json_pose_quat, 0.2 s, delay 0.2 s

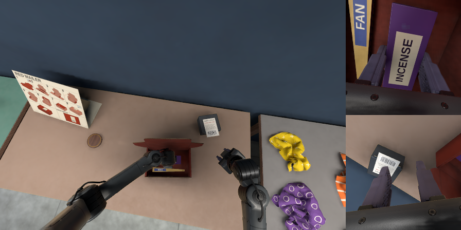R 309 -241 227, 36 4 -93, -67 71 -22, 40. L 305 26 16, 5 0 -100, 100 -1 5, 50. Base. Head 0 69. Camera 216 0 994, 36 0 -93, 0 -100 0
{"right": {"position": [0.309, -0.241, 0.227], "rotation": [0.177, -0.379, 0.907, -0.049], "gripper": 0.040}, "left": {"position": [0.305, 0.026, 0.016], "rotation": [0.019, 0.711, 0.702, 0.019], "gripper": 0.050}, "base": [0.000, 0.000, 0.000], "head": [0.001, 1.200]}

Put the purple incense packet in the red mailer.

{"left": {"position": [0.305, 0.025, 0.016], "rotation": [0.021, 0.711, 0.702, 0.021], "gripper": 0.063}}
